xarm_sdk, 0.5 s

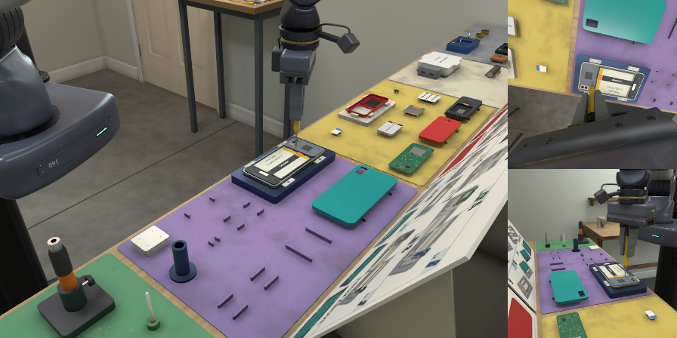R 506 234 102, 0 0 -100, 16 -99 0, 11. Base. Camera 713 -456 449, -33 77 -55, 92 38 -1
arm.set_servo_cartesian([506.4, 233.7, 101.6, 179.8, -0.1, 9.4])
arm.set_gripper_position(86)
base.move(0.0, 0.0, 0.0)

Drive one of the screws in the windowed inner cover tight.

arm.set_servo_cartesian([506.2, 233.4, 98.7, 179.8, -0.1, 9.2])
arm.set_gripper_position(1)
base.move(-0.1, -0.2, 0.0)
